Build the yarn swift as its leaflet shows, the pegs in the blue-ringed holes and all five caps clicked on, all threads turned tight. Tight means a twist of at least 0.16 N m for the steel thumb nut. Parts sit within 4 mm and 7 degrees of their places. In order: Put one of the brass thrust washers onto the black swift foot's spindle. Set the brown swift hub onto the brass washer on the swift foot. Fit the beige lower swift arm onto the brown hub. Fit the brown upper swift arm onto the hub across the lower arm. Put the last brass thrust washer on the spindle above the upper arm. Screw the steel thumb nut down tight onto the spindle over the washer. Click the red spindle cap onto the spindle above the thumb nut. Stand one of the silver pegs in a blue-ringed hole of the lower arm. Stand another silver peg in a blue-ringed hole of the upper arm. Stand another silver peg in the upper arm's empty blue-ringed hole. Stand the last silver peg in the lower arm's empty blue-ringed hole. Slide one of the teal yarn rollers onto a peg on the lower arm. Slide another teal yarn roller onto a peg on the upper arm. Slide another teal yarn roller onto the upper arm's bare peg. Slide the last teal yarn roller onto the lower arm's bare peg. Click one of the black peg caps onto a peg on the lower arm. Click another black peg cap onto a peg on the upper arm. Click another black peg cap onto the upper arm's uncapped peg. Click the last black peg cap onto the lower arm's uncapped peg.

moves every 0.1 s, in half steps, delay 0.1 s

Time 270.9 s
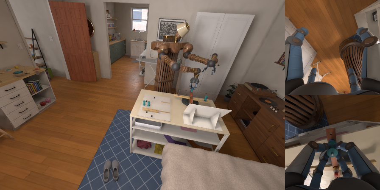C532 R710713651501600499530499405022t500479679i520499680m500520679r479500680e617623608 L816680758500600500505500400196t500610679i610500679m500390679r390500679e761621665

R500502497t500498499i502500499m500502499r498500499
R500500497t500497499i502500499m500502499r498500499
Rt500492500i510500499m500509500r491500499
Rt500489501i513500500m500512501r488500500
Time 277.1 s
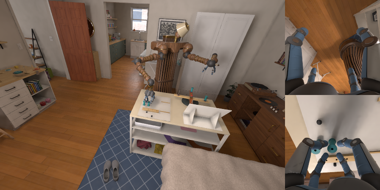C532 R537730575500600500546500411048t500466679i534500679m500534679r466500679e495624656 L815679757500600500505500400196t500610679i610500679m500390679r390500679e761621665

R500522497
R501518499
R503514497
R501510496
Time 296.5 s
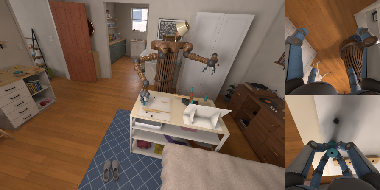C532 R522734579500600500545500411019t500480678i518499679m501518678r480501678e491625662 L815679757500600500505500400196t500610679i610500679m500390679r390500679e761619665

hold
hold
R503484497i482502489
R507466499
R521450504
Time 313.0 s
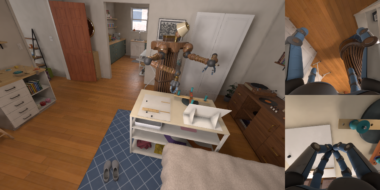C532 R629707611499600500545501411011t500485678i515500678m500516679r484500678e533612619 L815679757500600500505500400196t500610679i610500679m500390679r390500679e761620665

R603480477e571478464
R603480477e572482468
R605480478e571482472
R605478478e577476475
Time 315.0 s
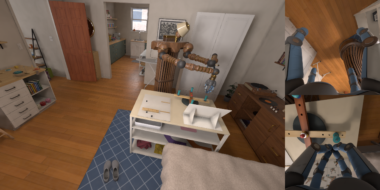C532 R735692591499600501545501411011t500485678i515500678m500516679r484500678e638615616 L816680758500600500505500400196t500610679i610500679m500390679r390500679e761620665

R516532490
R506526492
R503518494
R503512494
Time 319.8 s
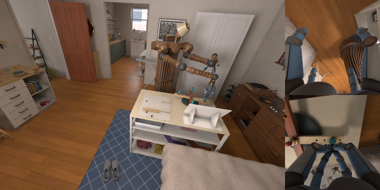C532 R737709593500600500545500411011t500485678i515500678m500516678r484500678e641624618 L816680758500600500505500400196t500610679i610500679m500390679r390500679e761620665

R503492494
R503492494
R504494496
R504496496
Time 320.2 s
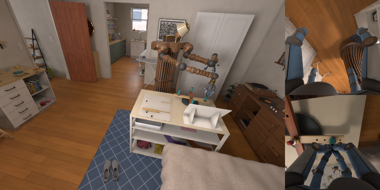C532 R737706593500600500545500411011t500485678i515500678m500516678r484500678e641623618 L816679758500600500505500400196t500610679i610500679m500390679r390500679e761620665

R504498496
hold
Rr528501481
hold
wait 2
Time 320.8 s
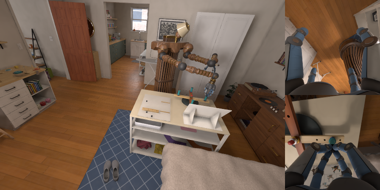C532 R737706593500600500545500411012t500485678i515500678m500517679r484500678e641623618 L816680758500600500505500400196t500610679i610500679m500390679r390500679e761620665

R503502494t500514492i479500487m499478487r522501487
Rt500505497i493500496m500492496r508500496
R503500494t500499500i501500500m500501500r499500500
Rt500499500i501500500
R503500494t500499499i501500499m500501499r499500499
Rt500498499i502500499m500502499r498500499
Rt500494500i506500500m500505500r495500500
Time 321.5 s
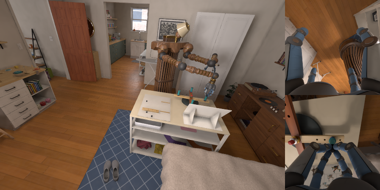C532 R737705593500600500545500411017t500483678i517500678m500519679r481500678e641623617 L816680758500600500505500400196t500610679i610500679m500390679r390500679e761620665

R504502496t500493500i507500500m500507500r493500500
Rt500495501i506500501m500505501r495500501
hold
R503500494t500499501
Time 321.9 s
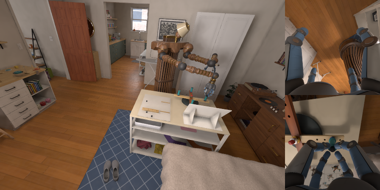C532 R737705593500600500545500411030t500476679i524500678m500525679r475500679e641623617 L816680758500600500505500400196t500610679i610500679m500390679r390500679e761620665

R500486494e476462484
R494472494e465452481
R467470496e435454469
R438478497e407456457
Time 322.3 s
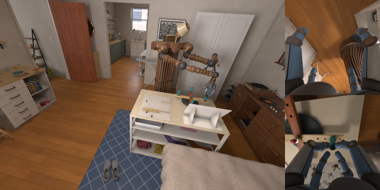C532 R736700593500600500545500411031t500475679i525500678m500525679r475500679e636618615 L816679758500600500505500400196t500610679i610500679m500390679r390500679e761620665

R411490498e381464454
R397496498e372462458
R393504499e373470465
R393510499e376476474
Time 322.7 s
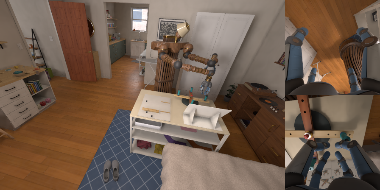C532 R716697594500600499545499411031t500475679i525500678m500525679r475500679e613615607 L816679757500600500505500400196t500610679i610500679m500390679r390500679e761620665

R395510499e377474481 Le530484519
R394514501e378476488
R393516499e377474495
R394514498e380474501
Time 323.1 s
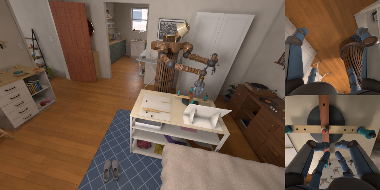C532 R693699595500600499545499411031t500475679i525500678m500525679r475500679e590614604 L816680758500600500505500400196t500610679i610500679m500390679r390500679e761620665

R393514499e383478506
R393514499e381476513
R394518501e381476519
R395516499e384478525
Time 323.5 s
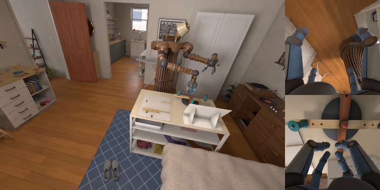C532 R669702595500600499545499411031t500475679i525500678m500525679r475500679e568613606 L816680758500600500505500400196t500610679i610500679m500390679r390500679e761621665

R397512498e384476530
R394516501e382478537
R394516501e385476543
R395516499e384478550
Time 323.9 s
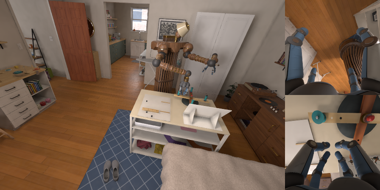C532 R646704596500600499545499411031t500475679i525500678m500525679r475500679e546612613 L815680758500600500505500400196t500610679i610500679m500390679r390500679e761620665

R397514498e391474555
R395516499e394474560
R395514499e391478569
R395514499e393474574
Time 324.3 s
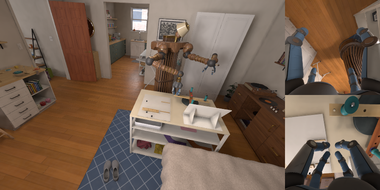C532 R622707597500600500545500411031t500475679i525500678m500525679r475500679e527611623 L815679758500600500505500400196t500610679i610500679m500390679r390500679e761620665

R395514499e401476579
R395514499e405472583
R397516501e409474587
R397514498e413476591
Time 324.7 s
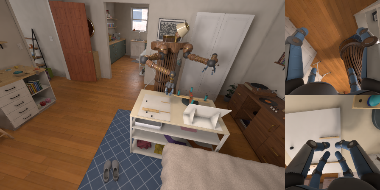C532 R599709597500600500545500411031t500475679i525500678m500525679r475500679e510609636 L815679757500600500505500400196t500610679i610500679m500390679r390500679e761620665

R395516499e417478596
R395514499e422474600
R395514499e426476601
R397516501e432478604
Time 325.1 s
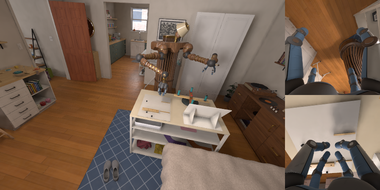C532 R576712598500600500545500411031t500475679i525500678m500525679r475500679e498609652 L815679757500600500505500400196t500610679i610500679m500390679r390500679e761620665

R397518501e437476604
R397520501e444482600
R398518499e449480599
R402526501e454486596
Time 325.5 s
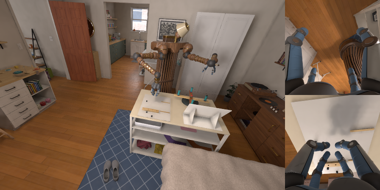C532 R553715599500600500545500411031t500475679i525500678m500525679r475500679e489608665 L815679757500600500505500400196t500610679i610500679m500390679r390500679e761619665

R412528499e461492589
R424528500e467492580
R443536500e474496565
R465542498
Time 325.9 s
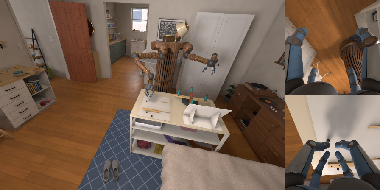C532 R534721600500600500545500411031t500475679i525500678m500525679r475500679e485611674 L815679757500600500505500400196t500610679i610500679m500390679r390500679e761620665

R483540497
R497534497
R503524497
R503516497
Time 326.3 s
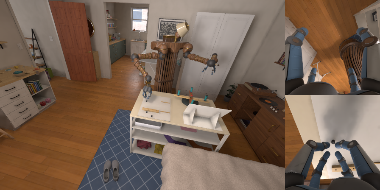C532 R531729599500600500545500411031t500475679i525500678m500525679r475500679e485616674 L815679757500600500505500400196t500610679i610500679m500390679r390500679e761620665

R501510499
R501508499
hold
hold
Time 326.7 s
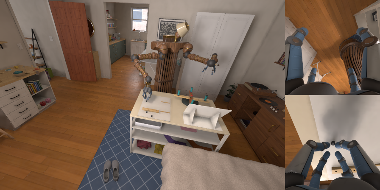C532 R531731600500600500545500411031t500475679i525500678m500525679r475500679e485617674 L815679757500600500505500400196t500610679i610500679m500390679r390500679e761620665

hold
R503512497
R506524497
R506534497
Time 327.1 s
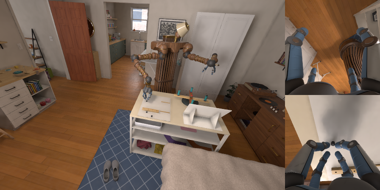C532 R532733600500600500545500411031t500475679i525500678m500525679r475500679e486618673 L815679757500600500505500400196t500610679i610500679m500390679r390500679e761620665

R503536497
R501532496
R500526497e486492534
R501522499
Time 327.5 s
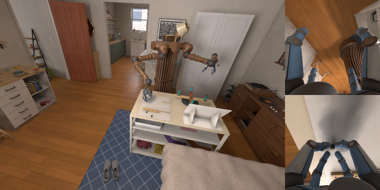C532 R532740599500600500545500411031t500475679i525500678m500525679r475500679e486623672 L815679757500600500505500400196t500610679i610500679m500390679r390500679e761620665

R501518499
R503514497
R501510496
R500506497
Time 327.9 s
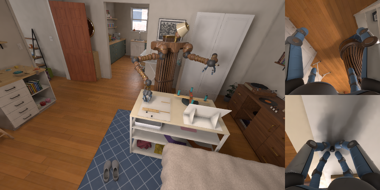C532 R532742599500600500545500411031t500475679i525500678m500525679r475500679e487624671 L815679757500600500505500400196t500610679i610500679m500390679r390500679e761620665

hold
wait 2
Rt500506500i496500501m500494500r505500500
hold
Rt500506500i495500500m500494500r506500500
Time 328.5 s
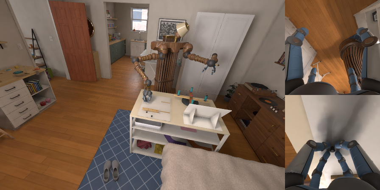C532 R532743600500600500545500411025t500478679i524500679m500523679r477500679e487624672 L815679757500600500505500400196t500610679i610500679m500390679r390500679e761620665

Rt500506499i494500499m500494499r506500499
Rt500506499i494500499m500494499r506500499
Rt500503500i494500500m500497500r506500500
Rt500500499i495500500m500499499r500500499
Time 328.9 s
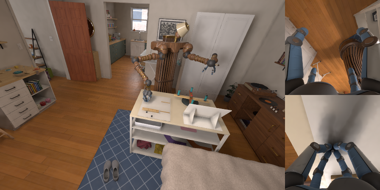C532 R532743599500600500545500411014t500484679i517500679m500518680r482500679e487624672 L815679757500600500505500400196t500610679i610500679m500390679r390500679e761620665

Rt500508495i490500494m500488493r511500493
Rt500516490i480500486m499477486r521500486
Ri480500486r522500487
Rt500514492i482500488r521500488
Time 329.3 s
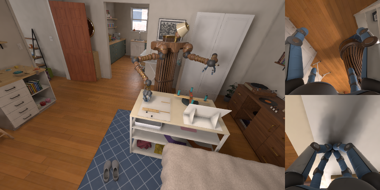C532 R532743600500600500545500411012t500485678i515500678m500517679r483500678e487624672 L815679757500600500505500400196t500610679i610500679m500390679r390500679e761620665

Ri483500489
Rr520500488
Ri482500489
hold
